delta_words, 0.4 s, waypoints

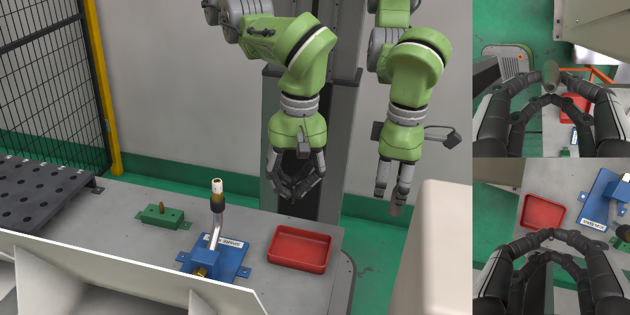R 94 472 646, -1 100 1, -100 -1 -2, 3, tips 19 -9 146, 18 10 146, -18 4 146, -18 -6 145. L 275 500 664, 0 100 0, -32 0 -95, 19, tips 18 16 145, 18 -19 145, -18 -4 145, -18 5 145. Base. Camera 627, 0 54 84, 100 1 0

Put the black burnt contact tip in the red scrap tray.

R right 20 down 61 near 2 tipaway 0 close 3t500520489i500471483m500471481r500528482 L right 0 close 15t500467481i499548464m500543461r500457462 B500500500
